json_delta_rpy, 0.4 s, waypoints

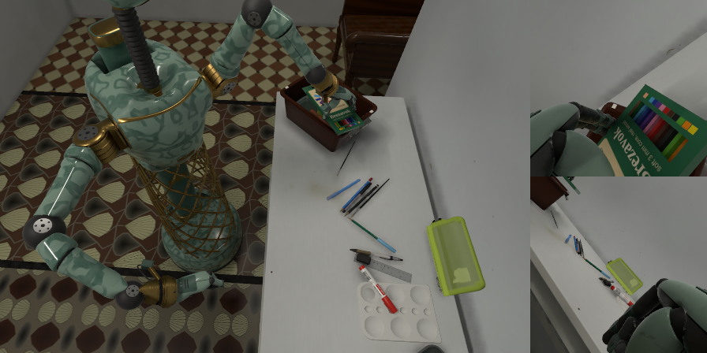R 476 -154 828, 20 37 -91, 41 81 42, 0, tips 18 37 68, 14 40 105, 5 36 63. L 322 443 899, -4 4 -100, -34 -94 -2, 81, tips 16 6 104, 19 -96 101, 3 -94 105. Camera 707 -201 1616, -41 37 -83, 66 75 0

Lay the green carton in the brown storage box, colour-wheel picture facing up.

{"right": {"position": {"x": 0.0, "y": 0.4, "z": 0.1}, "thumb": {"thumb_x": 0.0, "thumb_y": 0.8, "thumb_z": -0.6}, "index": {"index_x": -0.2, "index_y": 0.0, "index_z": 0.3}, "middle": {"middle_x": 0.0, "middle_y": 0.0, "middle_z": -0.1}}, "left": {"position": {"x": -45.1, "y": 58.1, "z": -3.5}, "rotation": {"roll": 0.1, "pitch": -0.1, "yaw": 16.5}, "grip": 0.92, "thumb": {"thumb_x": 0.2, "thumb_y": -16.5, "thumb_z": 1.5}, "index": {"index_x": 0.3, "index_y": 5.2, "index_z": 2.6}, "middle": {"middle_x": 0.4, "middle_y": 11.5, "middle_z": 1.6}}}
